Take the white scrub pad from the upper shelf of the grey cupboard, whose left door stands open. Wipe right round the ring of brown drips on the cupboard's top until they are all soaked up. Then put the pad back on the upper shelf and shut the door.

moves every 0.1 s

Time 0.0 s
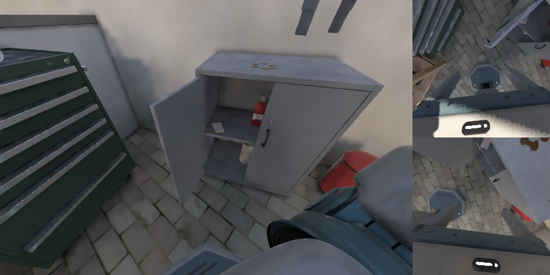C541 R574508360500600500589500547128e614471292 L448491334500600500588500547128e440461258

R500499499 L500499498
R500499498
R502500498500501500500
R506502497500502500500
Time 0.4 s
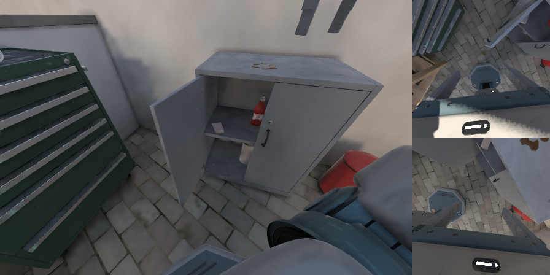C541 R574508360500600500589500546128e614471291 L448491334500600500588500547128e440461258

R510505496500503501500
R515508495500504502500
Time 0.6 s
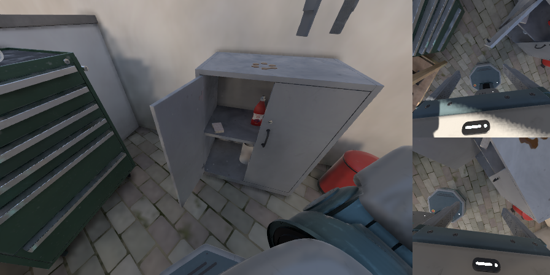C541 R575509360500600500589500545128e615472291 L448491334500600500588500547128e441461258

R520512494500506502500
R525515493500507503500
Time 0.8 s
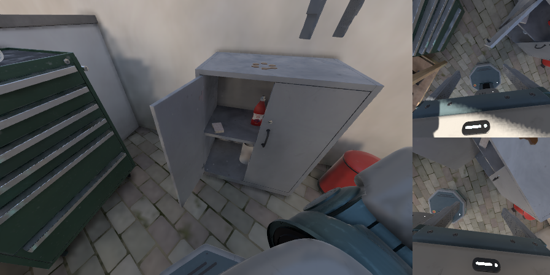C541 R578511359498600500590502543128e618474290 L448491334500600500588500547128e441461258

R527519492499508503500
R529524492499509503500
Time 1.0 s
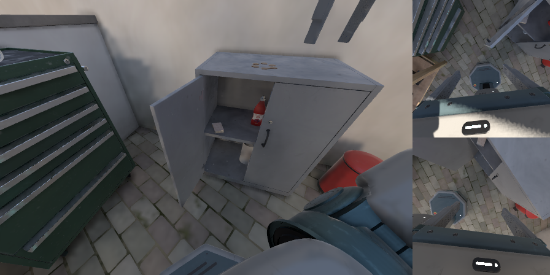C541 R582514358497600500592503539128e622477288 L448491334500600500588500547128e440461258

R530528491498510504500
R530533491498510504500e535535495
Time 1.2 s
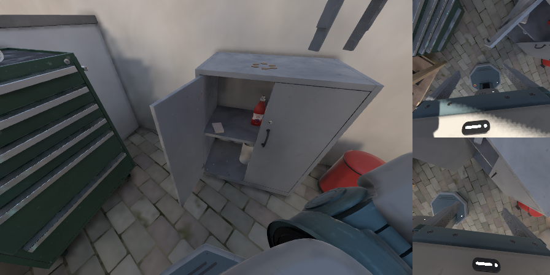C542 R584514354495600499594505534128e625477284 L445487330500600500588500547128e438457254

R528538490497510505500e536541497
R525543490497509505500e536545498
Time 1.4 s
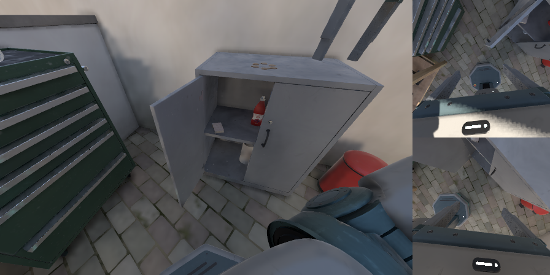C542 R589520353492600498595509529128e631483283 L445487330500600500588500547128e438456254

R521547491496509505500e534548500 L499500499
R515549492496508505500e532551503
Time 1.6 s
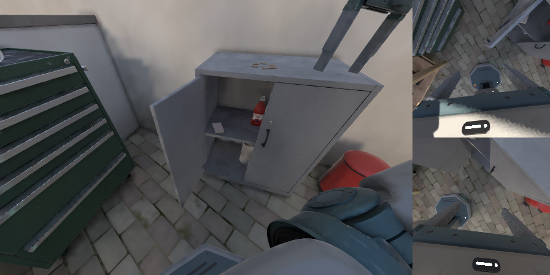C541 R596531354488599497597512523128e639495285 L448491334500600500588500547128e440461258

R509551493496507505500e530554507
R502553494496505505500e527556510
